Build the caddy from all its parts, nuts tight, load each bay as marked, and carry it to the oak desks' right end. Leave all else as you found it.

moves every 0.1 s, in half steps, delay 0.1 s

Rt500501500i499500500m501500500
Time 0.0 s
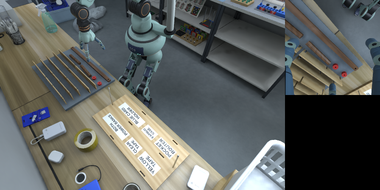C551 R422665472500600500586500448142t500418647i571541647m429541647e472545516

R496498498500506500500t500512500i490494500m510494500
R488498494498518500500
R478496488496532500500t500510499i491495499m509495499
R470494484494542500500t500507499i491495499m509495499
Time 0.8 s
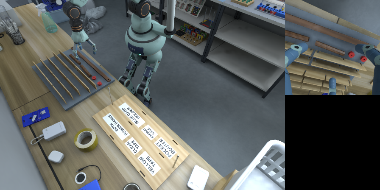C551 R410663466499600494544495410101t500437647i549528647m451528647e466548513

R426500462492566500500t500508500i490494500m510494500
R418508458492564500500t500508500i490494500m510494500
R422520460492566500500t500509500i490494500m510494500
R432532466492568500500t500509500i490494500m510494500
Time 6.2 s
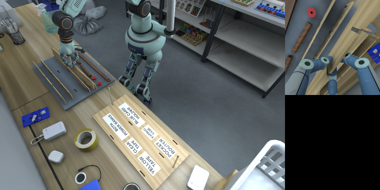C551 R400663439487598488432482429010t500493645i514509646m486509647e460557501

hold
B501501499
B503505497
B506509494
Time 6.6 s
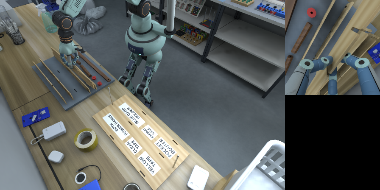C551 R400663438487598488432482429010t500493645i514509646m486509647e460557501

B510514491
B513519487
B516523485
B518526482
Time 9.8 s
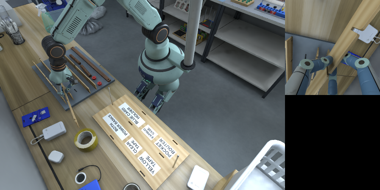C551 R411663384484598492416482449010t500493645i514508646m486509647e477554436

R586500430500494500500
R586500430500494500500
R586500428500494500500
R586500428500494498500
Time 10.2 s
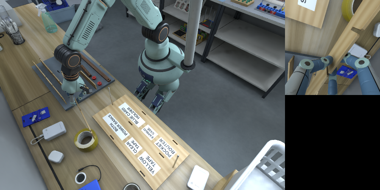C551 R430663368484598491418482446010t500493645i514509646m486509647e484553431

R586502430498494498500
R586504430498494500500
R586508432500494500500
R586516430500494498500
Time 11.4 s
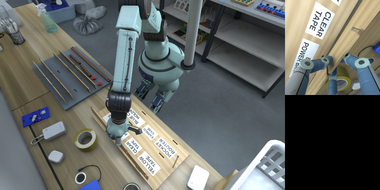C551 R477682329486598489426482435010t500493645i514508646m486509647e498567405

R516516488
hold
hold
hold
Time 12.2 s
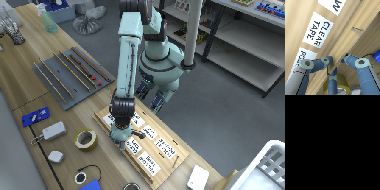C551 R478684328487599490426484434010t500493645i514508646m486509647e498569403

R498506498502498498500
R498504500
hold
R500500500
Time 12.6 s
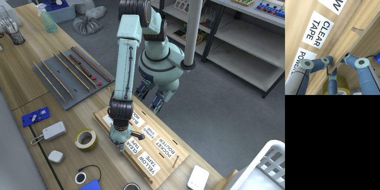C551 R478685328488599491427485434010t500493645i514508646m486509647e498570402

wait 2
R502502500500502500500
R502504500
R502506500
R500506500
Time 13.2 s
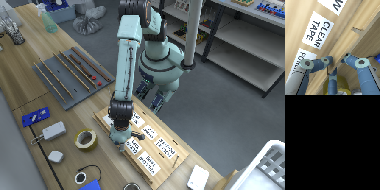C551 R478686328488599491426485434010t500493645i514508646m486509647e498571402

R500506500
R500506500
R500506500
R500508500
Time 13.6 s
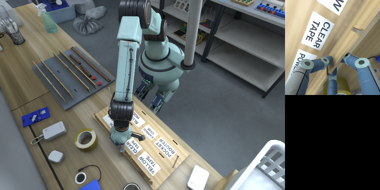C551 R478687328488599491426485434010t500493645i514508646m486509647e498571401

R500508500
R500508500
hold
hold
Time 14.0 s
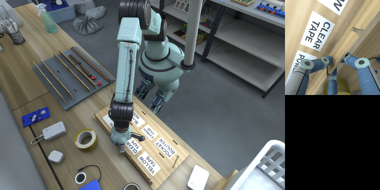C551 R478689328488599491426485434010t500493645i514508646m486509646e497572401

Rt500502499i500499500m500499500
R500502498t500501500i500499500
Rt500499500i501500500m499500500
R498500498t500498500i503501500m497501500
R498492498t500496499i505502499m496502499
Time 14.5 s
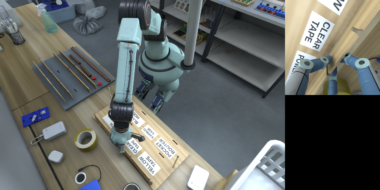C551 R478689328488599491426485434013t500491646i514510647m485510647e497572401

R500484500t500482500i513506500m487506500
R500468500t500482500i510505500m490505500
R496454504t500488500i505502500m495502500
R482450522t500496500
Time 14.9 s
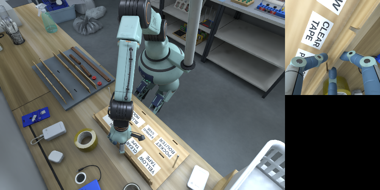C551 R477684328488599491426485434039t500474646i524514646m475515647e498569403

R466456540t500500501
R448470560i499499500m501499500
R436486574500498500500
R432496580
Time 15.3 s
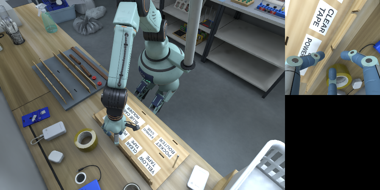C551 R469676338488599491426485434039t500473647i524514646m476514646e494561413

R430498582
R430500582
R430500582500500502500
R430500582
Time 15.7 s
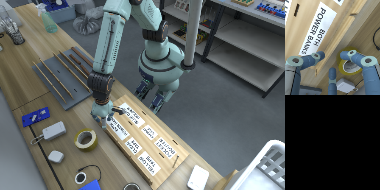C551 R454675355488599490427485434038t500473647i524513646m477514646e489556423

R430498582
R430500580500500500500
R430500580
R428500580
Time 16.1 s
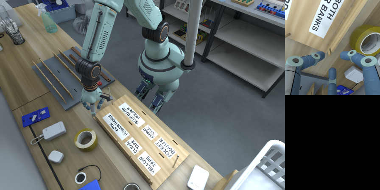C551 R438675373488599489427484434038t500473647i524513646m477514646e484553431

R428498580
R428500582
R430500580500500502500
R430500578
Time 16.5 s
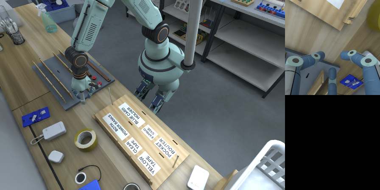C551 R421675393488599489427484434038t500473647i524513646m477514646e479552438

R428500578
R428500578
R426500580
R428500580500498502500
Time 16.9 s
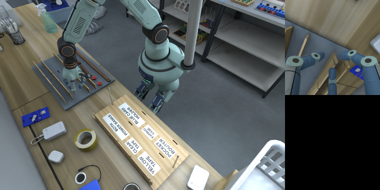C551 R405675410488599489427483434038t500473647i524513646m477513646e472554443

R426500580
R428500578
R426500578
R422502574
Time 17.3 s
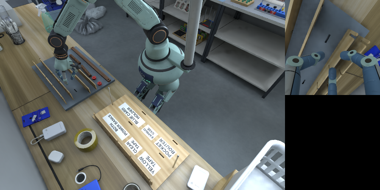C551 R391675425487599488428483433038t500473647i523513646m477513646e464558449

R418506566
R422508548
R428510532500500502500
R440508518
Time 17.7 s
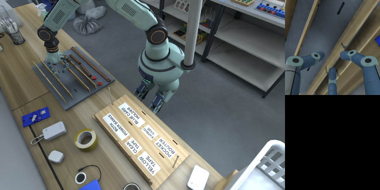C551 R374676438488599488428483433038t500473647i523513646m477513646e453567454

R456508510
R476504504
hold
hold
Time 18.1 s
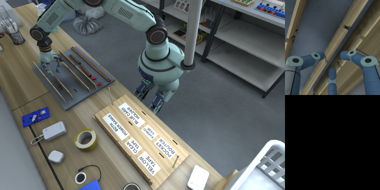C551 R366678440487598488428483433038t500473647i523513646m477513646e450571455

hold
R500514500
R498526500
R498534500
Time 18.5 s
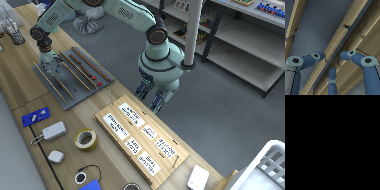C551 R366679440487598488428482433038t500473647i523513646m477513646e449573455

R500536500498498500500
R502532502
R504524504
R504514504
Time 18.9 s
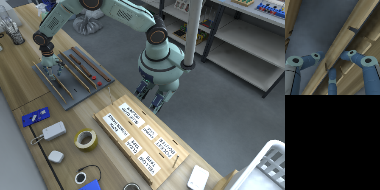C551 R366687441487598487429482432038t500473647i523513646m477513646e447576455

hold
hold
R500500500
Rt500510500i491495500m509495500
Rt500515500i490495500m510494500
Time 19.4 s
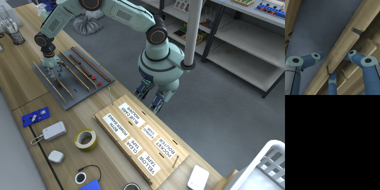C551 R367688441487598487429482432037t500474647i523513646m477513647e446576455

Rt500516499i491495500
Rt500514498
Rt500509498
Rt500510497m502499500
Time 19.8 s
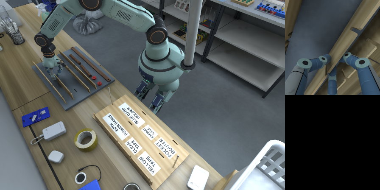C551 R367688441487598487429482432013t500491647i514509647m486509647e446576455

Rt500513494i498497499m503497499
Rt500515492i497495499m503495499
Rt500516490i497492498m504492498
Rt500515489i496489497m504490496
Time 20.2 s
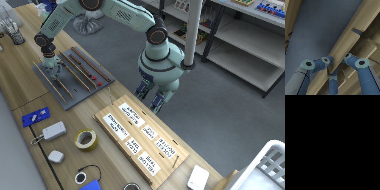C551 R367688441487598487429482432011t500495646i514511648m486511648e446576455

Ri496486496m505487495
hold
hold
R500482500
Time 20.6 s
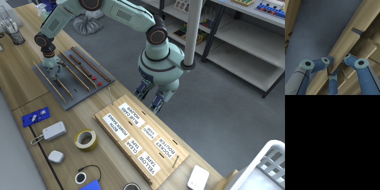C551 R367688441487598487429482432010t500494645i514509647m486509647e446576455

R502464498
R506452496
R516448488
R536450472
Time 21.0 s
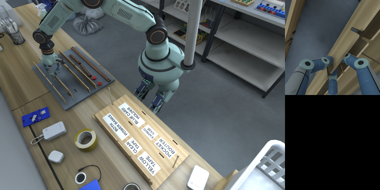C551 R368678440487598487429482432010t500494645i514509648m486509647e450570455

R554450456
R568450446
R574452440
R578454438
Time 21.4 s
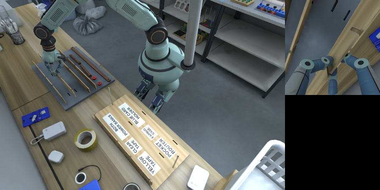C551 R382668429486598487429481432010t500494645i514509648m486509647e463559451

R582460436
R582468434500502498500
R584474432
R584484432
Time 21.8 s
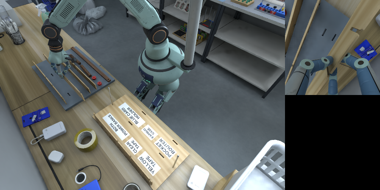C551 R397661416486598488428482433010t500494645i514509648m486509647e476550447

R586492430500500500500
R586496432
R588498431
R588500431
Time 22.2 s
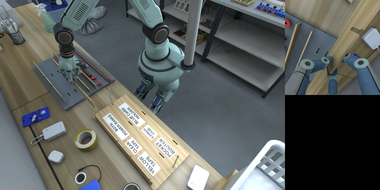C551 R418659399486598488428482433010t500494645i514509648m486509647e486546445

R586500432
R584500432
R586500432
R586500432
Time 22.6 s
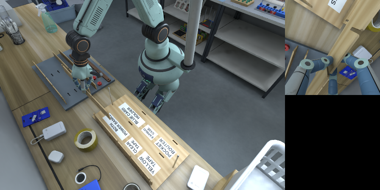C551 R435659386486598488428482433010t500494645i514509648m486509647e493544443

R586500430
R586500430
R588500431
R586500432
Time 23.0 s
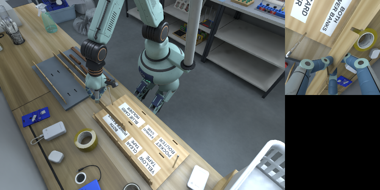C551 R454659371486598488428482433010t500494645i514509648m486509647e497544438

R584500432
R586506430500502498500
R586514432
R584522434
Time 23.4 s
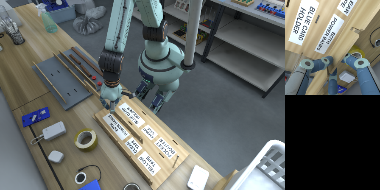C551 R475661355486598489427482434010t500494645i514509648m486509647e501547430

R584532438
R580548452
R576562470
R562566496
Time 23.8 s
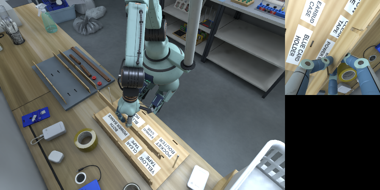C551 R490669345486598489427482434010t500494645i514509648m486509647e505553418

R548564516
R534552522
R522536518
R510518512
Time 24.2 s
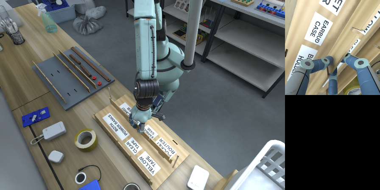C551 R500682347486598489427482434010t500494645i514509648m486509647e507556414

R502506504
hold
hold
R500504500498502500500
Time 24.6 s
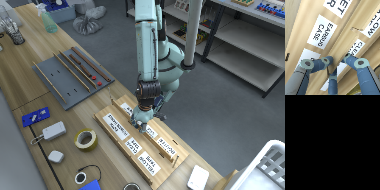C551 R501683348487598488427482434010t500494645i514509648m486509647e507556414

R500508500496502502500
R500508500496502502500
R500506500
R500504500
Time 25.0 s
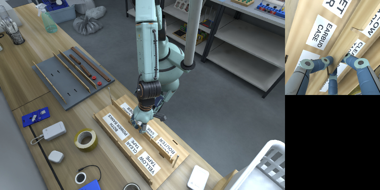C551 R501685348486598486426480435010t500494645i514509648m486509647e507557413

hold
hold
hold
R500500500
R500504500498500502500
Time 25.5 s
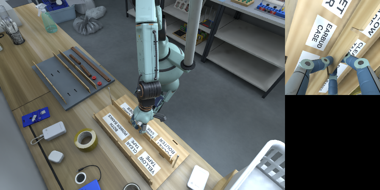C551 R501685348486598486426480435010t500494645i514509648m486509647e507557413

R500506500
R500506500
R500506500
R500506500
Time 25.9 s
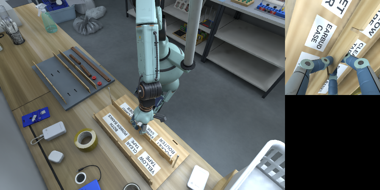C551 R501687348485598485427479435010t500494645i514509648m486509647e507557412

R500506500
R500506500
R500506500
R500508500
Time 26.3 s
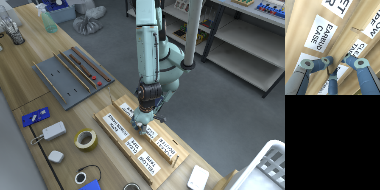C551 R501688348485598485427479435010t500494645i514509647m486509647e507558411

R500506500
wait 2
Rt500501500i500499500m500499500
R498500498t500501500i499500500m501500500
Rt500498500i502501500m498501500
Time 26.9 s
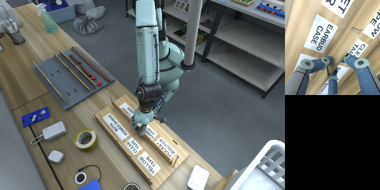C551 R500688348485598485427479435012t500493646i514510648m486510648e507558411

R498500498t500497499i504501499m496501499
R500494500t500486500i509504499m490504499
R500484500t500480500i512505499m487505499
R498464500t500484501i507503500m492503500
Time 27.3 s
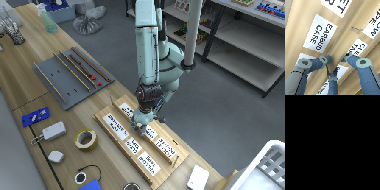C551 R500688348485598485427479435025t500484645i519512647m481513647e507558412

R492450498t500493501i503501500m498500500
R470448496i499499500
R442452494
R416458492
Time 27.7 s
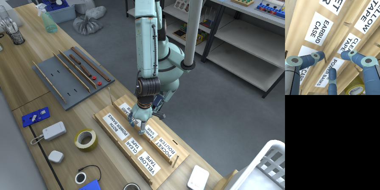C551 R496678347485598485427479435039t500473647i524514647m476514647e505553418

R400464495502500500500
R394472503
R392478511
R392486525500500500500
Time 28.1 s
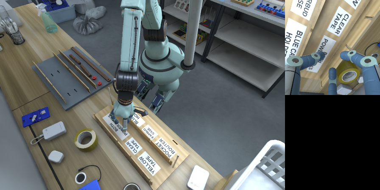C551 R474670347485598486427480435038t500473647i523514647m476514647e498553422

R392492535
R396498541
R396500543500498502500
R396500543
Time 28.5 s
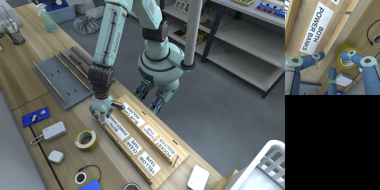C551 R451669354486598486427480435038t500473647i523514647m476514647e490554425

R398500543
R396500545502500500500
R398500547
R400500551
